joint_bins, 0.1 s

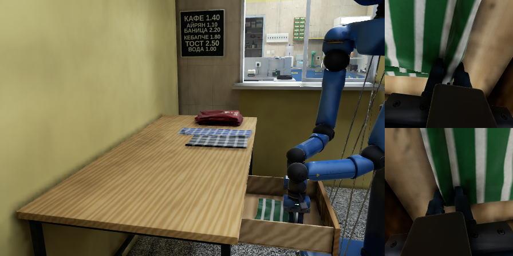R joints -37 10 81 1 -91 -25, 406 37 683, -2 1 -100, 88 -47 -3, 22. L joints -1 11 80 -1 -92 -114, 497 209 684, -2 1 -100, -90 43 3, 22. Torso joints 627. Base. Camera 1089 1189 1359, -19 -95 -25, -98 20 -2

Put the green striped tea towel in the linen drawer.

128 127 129 131 126 126 61 128 126 130 126 125 128 61 128 128 128 128
